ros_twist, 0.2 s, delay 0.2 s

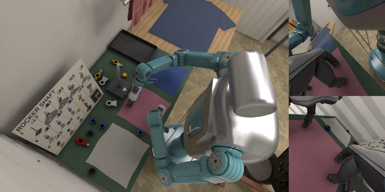R 487 -52 15, 5 -1 -100, 23 97 0, 50, tips 15 15 124, 21 79 125, 4 79 125. L 320 -6 15, 5 -1 -100, 23 97 0, 50, tips 15 -14 124, 21 -79 125, 4 -80 125. Base. Camera 413 386 1012, 1 -44 -90, -96 -26 11

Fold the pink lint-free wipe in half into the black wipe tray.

right_twist: {linear: {x: 0.000, y: 0.000, z: 0.000}, angular: {x: 0.00, y: 0.00, z: 0.00}}
right_gripper: {position: 0.043}
right_thumb: {thumb_x: -0.001, thumb_y: 0.024, thumb_z: 0.000}
right_index: {index_x: 0.000, index_y: -0.027, index_z: -0.001}
right_middle: {middle_x: 0.000, middle_y: -0.028, middle_z: 0.000}
left_twist: {linear: {x: 0.000, y: 0.000, z: 0.000}, angular: {x: 0.00, y: 0.00, z: 0.00}}
left_gripper: {position: 0.042}
left_thumb: {thumb_x: -0.001, thumb_y: -0.032, thumb_z: 0.000}
left_index: {index_x: -0.001, index_y: 0.033, index_z: -0.002}
left_middle: {middle_x: 0.000, middle_y: 0.026, middle_z: -0.001}
cmd_vel: {linear: {x: 0.000, y: 0.000}, angular: {z: 0.00}}
